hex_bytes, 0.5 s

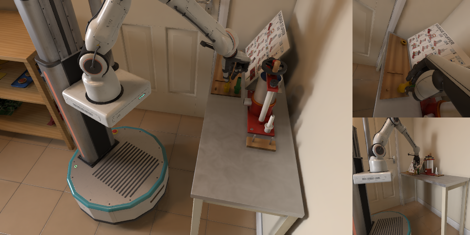R 260 754 1019, 0 100 0, 64 0 76, 16, tips 21 48 177, 34 86 178, 9 85 178, -14 57 94, -30 56 84. Base. Camera 1594, -1 71 70, 100 1 0

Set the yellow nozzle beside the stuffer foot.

800800800800800800FF58158CD7B97F27BB7E28007937D28008007D080B8067D1800800800
